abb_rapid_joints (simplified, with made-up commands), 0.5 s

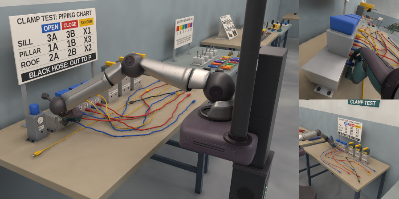R joints -6 83 38 46 84 -82 -29, 756 71 25, 42 -18 -89, -2 -98 19, 9, tips 15 32 104, 18 66 108, 6 45 63, -10 43 56, -22 42 50. Torso joints 743. Base. Camera -227 1043 671, 45 -81 -37, -87 -49 2
MoveAbsJ [-6.1,83.1,37.6,45.6,83.8,-81.8,-28.5], v10, fine, tool0;
g_MoveTo 8.5;
Set_thumb [15.0,32.0,103.8];
Set_index [17.7,66.1,108.2];
Set_middle [6.2,45.0,62.8];
Set_ring [-9.7,42.7,55.8];
Set_little [-22.0,42.0,50.4];
Set_torso [743.2];
Set_base [0.0,0.0,0.0];

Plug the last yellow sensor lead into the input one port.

MoveAbsJ [-4.6,78.5,38.3,53.3,84.4,-83.5,-25.5], v80, fine, tool0;
g_MoveTo 11.4;
Set_thumb [17.0,27.9,106.0];
Set_index [16.7,66.1,108.1];
Set_middle [6.2,43.5,73.6];
Set_ring [-9.7,40.4,62.2];
Set_little [-20.7,38.8,58.1];
